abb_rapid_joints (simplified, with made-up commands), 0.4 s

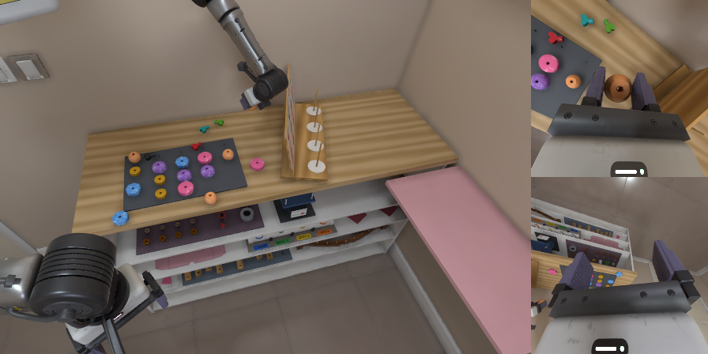R joints 43 14 -63 82 44 -93 55, 506 -42 1175, 0 0 -100, 0 -100 0, 94. L joints -29 54 -8 79 50 -90 -7, 67 593 1045, -67 6 -74, 7 100 2, 42. Torso joints 756. Base. Camera 746 16 1679, -46 45 -76, 69 73 1
T_ROB_R: MoveAbsJ [43.1,14.1,-63.0,82.1,43.7,-93.0,55.4], v10, fine, tool0;
T_ROB_R: g_MoveTo 94.0;
T_ROB_L: MoveAbsJ [-29.4,53.7,-7.8,79.3,50.4,-90.1,-6.5], v10, fine, tool0;
T_ROB_L: g_MoveTo 41.6;
Set_torso [755.6];
Set_base [0.0,0.0,0.0];

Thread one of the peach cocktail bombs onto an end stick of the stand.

T_ROB_L: MoveAbsJ [-44.6,60.8,5.1,74.8,61.6,-84.7,-15.1], v300, fine, tool0;
T_ROB_L: g_MoveTo 38.6;
